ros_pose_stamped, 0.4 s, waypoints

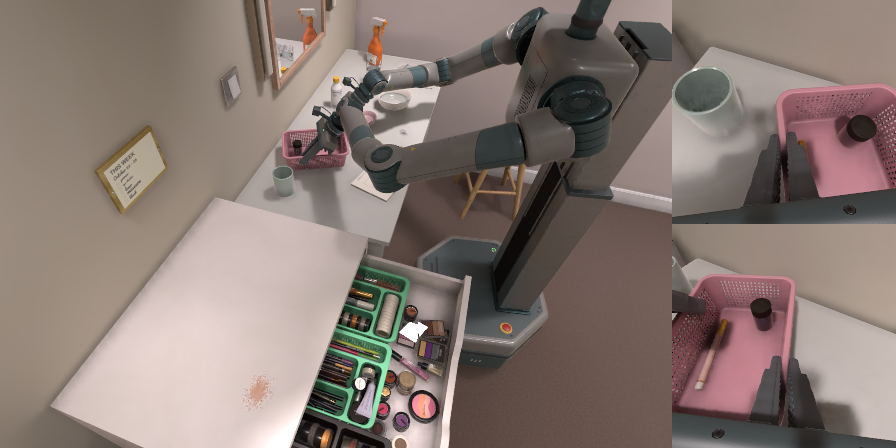R 714 -233 62, 67 27 -69, 25 -96 -13, 9. L 766 -55 60, 62 6 -78, 26 -96 13, 9. Camera 493 1017 949, 9 -66 -75, -99 -14 0
right_pose: {position: {x: 0.7142, y: -0.2332, z: 0.0619}, orientation: {x: -0.914, y: -0.094, z: -0.378, w: 0.110}}
right_gripper: {position: 0.0089}
left_pose: {position: {x: 0.7661, y: -0.0550, z: 0.0599}, orientation: {x: 0.933, y: 0.144, z: 0.329, w: 0.021}}
left_gripper: {position: 0.0086}

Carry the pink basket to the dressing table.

right_pose: {position: {x: 0.7138, y: -0.2326, z: 0.0599}, orientation: {x: -0.915, y: -0.096, z: -0.376, w: 0.112}}
right_gripper: {position: 0.0238}
left_pose: {position: {x: 0.7662, y: -0.0556, z: 0.0597}, orientation: {x: 0.933, y: 0.147, z: 0.329, w: 0.021}}
left_gripper: {position: 0.0236}
